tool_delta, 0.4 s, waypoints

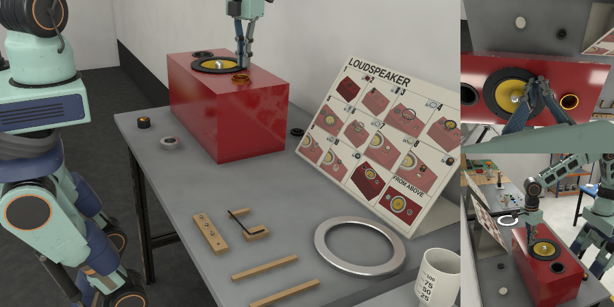R 41 324 1192, 0 100 0, 69 0 -72, 7. Base. Camera 549, 0 47 88, 100 0 0

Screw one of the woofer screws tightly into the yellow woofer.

R500500501500500505493 B500500500
